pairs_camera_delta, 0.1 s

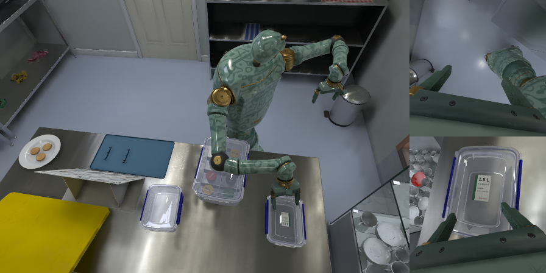R 376 316 1100, 15 91 39, -98 19 -5, 98. L 678 -211 1347, 6 57 82, -99 15 -3, 110. Base. Camera 1204, -7 -57 -82

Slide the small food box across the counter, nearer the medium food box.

R: position x=-26 y=+22 z=-2 rotation rx=+0.3 ry=+0.1 rz=+0.3 | L: position x=+0 y=+1 z=-1 rotation rx=+0.2 ry=-0.1 rz=+0.0 | base forward=+0 left=+0 turn_left=+0.0
